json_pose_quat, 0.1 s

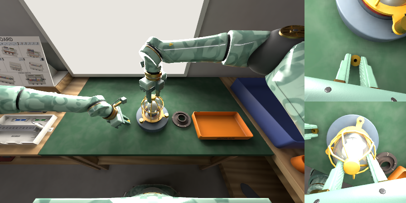R 498 -7 173, 1 -1 -100, 70 -72 2, 44. L 458 141 16, 18 -39 -90, -91 -41 -1, 19. Base. Head 0 49. Camera 162 0 525, 66 0 -75, 0 -100 0
{"right": {"position": [0.498, -0.007, 0.173], "rotation": [0.008, 0.927, 0.375, 0.003], "gripper": 0.044}, "left": {"position": [0.458, 0.141, 0.016], "rotation": [0.118, 0.820, -0.528, 0.189], "gripper": 0.019}, "base": [0.000, 0.000, 0.000], "head": [-0.001, 0.851]}

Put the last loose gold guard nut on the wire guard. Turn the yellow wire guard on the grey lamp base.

{"right": {"position": [0.498, -0.004, 0.172], "rotation": [0.007, 0.848, 0.531, 0.004], "gripper": 0.038}, "left": {"rotation": [0.118, 0.819, -0.528, 0.189], "gripper": 0.000}}
